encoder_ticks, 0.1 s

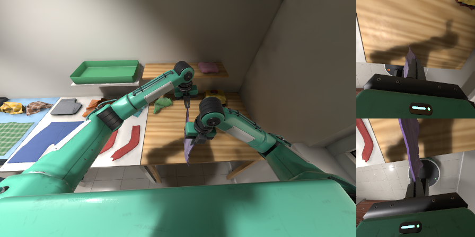R joints 42 28 -51 136 66 -115 85, 366 -81 313, 1 18 -98, 1 -98 -18, 3. L joints 66 5 -64 83 64 -101 68, 593 -79 315, 1 -14 -99, 0 -99 14, 3. Torso joints 808. Base. Head -3 52. Camera 124 -3 793, 62 -3 -78, -5 -100 0
2529,2364,1470,3595,2796,739,3018,3,2798,2107,1323,2988,2779,898,2819,3,808,0,0,2048,2015,2635

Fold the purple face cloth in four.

2529,2364,1470,3593,2796,738,3019,0,2798,2106,1323,2986,2779,899,2819,1,808,0,0,2048,2015,2635
